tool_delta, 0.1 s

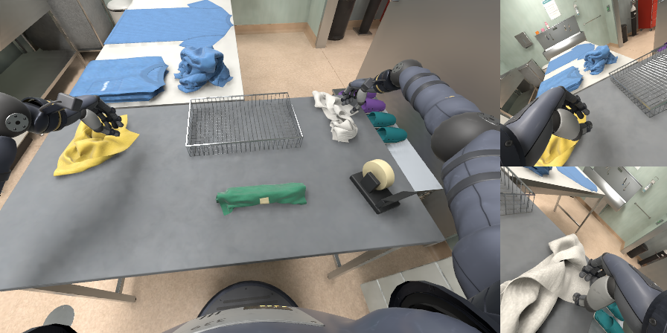R 375 515 653, -5 100 3, -34 -5 94, 33, tips 15 23 125, 21 70 126, 4 71 126, -13 72 122, -28 74 109. L -351 389 404, 24 95 20, 10 18 -98, 12, tips 15 -34 124, 21 -60 126, 4 -60 125, -13 -61 121, -27 -63 109. Base. Head -6 54. Camera 1371, 0 81 58, 100 0 0

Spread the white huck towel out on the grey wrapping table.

R500500503t499500500i500500500m500499500r500500500l500500500 L500500500500500500501t500501500i500500500m500500500r500499500l500500500 B500500500 E499500
